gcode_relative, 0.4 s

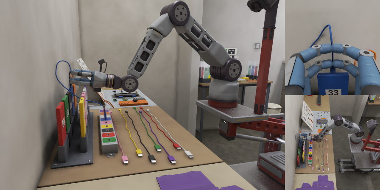R 1110 101 213, 99 -1 17, -1 -100 0, 0, tips 18 -7 132, 18 5 132, -18 7 131, -18 -8 131. Base. Camera 1008 977 310, -23 -95 -21, -97 23 0

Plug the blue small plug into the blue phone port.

G91 G1 X-0.5 Y0.1 Z-1.5 A0.0 B0.3 C0.0 S19.7
M100 (thumb) 0.0 -16.9 5.1
M100 (index) 0.0 22.2 7.0
M100 (middle) 0.0 19.4 6.6
M100 (ring) 0.0 -20.1 6.5
